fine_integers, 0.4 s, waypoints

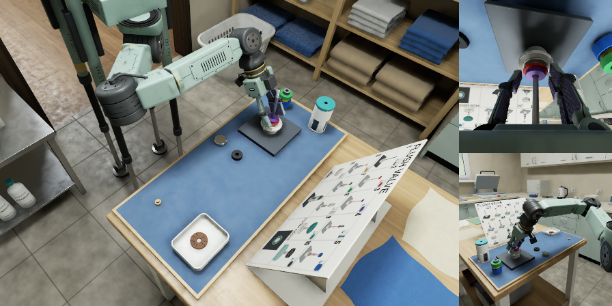R 649 183 87, 49 13 -86, -27 96 0, 51. Base. Camera 1074 -384 804, -44 41 -80, 64 77 5
64949,18349,8673,-3526,25932,951,5110,0,0,0

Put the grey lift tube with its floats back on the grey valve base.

64327,18196,9178,-3530,25946,945,5885,7,-4,1
